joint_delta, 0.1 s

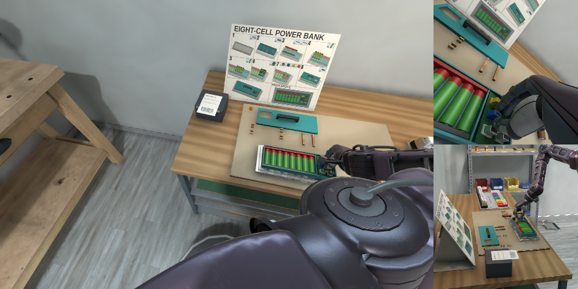R joints 60 115 -118 126 3 -44 118, 190 -492 69, 0 -1 -100, 61 -79 1, 11, tips 13 28 104, 20 51 105, 5 52 106, -9 36 48, -18 35 43. Torso joints 705. Base. Camera 111 -36 613, 49 -25 -84, -46 -89 0

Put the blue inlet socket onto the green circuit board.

R500500500500500500500512t497492502i501508502m500500500r500500500l500500500 B500500500
